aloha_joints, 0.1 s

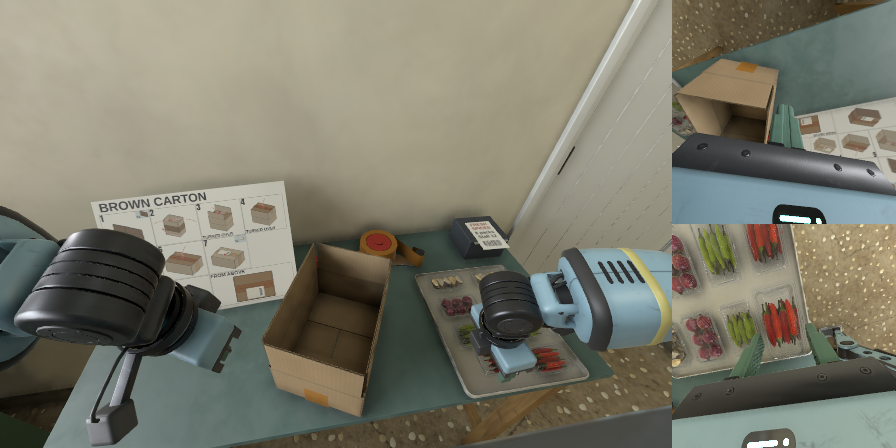R joints 100 64 -122 128 62 -80 -19, 309 -353 73, 0 -28 -96, -100 1 -1, 58. L joints 105 43 -90 140 81 -83 70, 313 119 244, 21 -13 -97, 48 88 -2, 0. Torso joints 506. Base. Head -9 40. Camera 113 -13 620, 76 -11 -64, -15 -99 0
[1.826, 0.742, -1.577, 2.444, 1.409, -1.454, 1.220, 0.00, 1.747, 1.123, -2.129, 2.239, 1.088, -1.403, -0.326, 0.53, 0.506, 0.000, 0.000, 0.000, -0.149, 0.701]

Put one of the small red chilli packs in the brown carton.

[1.821, 0.744, -1.580, 2.440, 1.407, -1.451, 1.215, 0.00, 1.878, 1.129, -2.086, 2.309, 1.220, -1.490, -0.380, 0.50, 0.507, 0.000, 0.000, 0.000, -0.148, 0.701]
